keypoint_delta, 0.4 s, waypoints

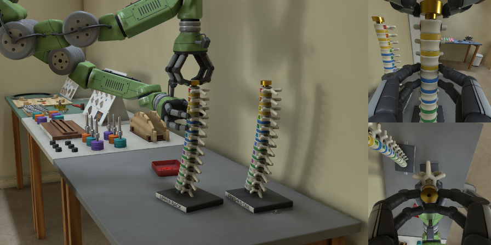R 16 173 1477, 0 100 0, -85 0 -53, 27, tips 19 -21 131, 18 22 131, -18 21 130, -18 -21 130. L 20 272 1471, 53 17 -83, -84 0 -54, 29, tips 18 22 146, 18 -23 146, -18 -24 146, -18 23 146. Base. Camera 520, 0 19 98, 100 1 0

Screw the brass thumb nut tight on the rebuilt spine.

R501500501485500491513500508t500502498i500493497m500493497r500507497 L500502501512496507488496492t500486495i501521492m501522492r501478492 B500499500
